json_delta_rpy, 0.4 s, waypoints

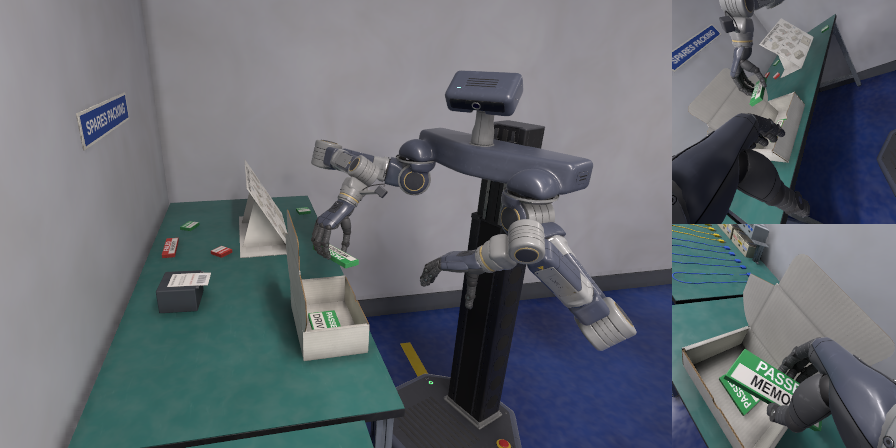R 467 -84 1029, 4 10 -99, 99 10 5, 40, tips 15 18 124, 21 73 125, 4 73 125, -13 73 122, -28 69 109. L 340 215 1019, 6 -20 -98, -25 94 -21, 91, tips 15 6 125, 21 -100 125, 4 -100 125, -13 -101 121, -28 -99 105. Base. Camera 1056 833 1552, -50 -78 -38, -84 54 1

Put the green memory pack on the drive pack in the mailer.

{"right": {"position": {"x": 47.8, "y": 35.9, "z": -109.3}, "rotation": {"roll": -1.5, "pitch": 2.9, "yaw": -25.3}, "grip": 0.26, "thumb": {"thumb_x": 0.7, "thumb_y": 23.1, "thumb_z": -5.8}, "index": {"index_x": -0.4, "index_y": -12.7, "index_z": -3.0}, "middle": {"middle_x": 0.0, "middle_y": -6.1, "middle_z": -2.1}, "ring": {"ring_x": 0.8, "ring_y": -3.7, "ring_z": -1.0}, "little": {"little_x": 0.1, "little_y": 0.5, "little_z": 0.0}}, "left": {"position": {"x": 0.0, "y": 1.0, "z": -0.3}, "index": {"index_x": 0.0, "index_y": -0.7, "index_z": -0.1}, "middle": {"middle_x": 0.3, "middle_y": -0.6, "middle_z": 0.0}, "ring": {"ring_x": 0.0, "ring_y": -0.7, "ring_z": 0.0}, "little": {"little_x": -0.4, "little_y": -1.3, "little_z": -0.8}}, "base": {"forward": 0.0, "left": -0.2, "turn_left": 0.0}}
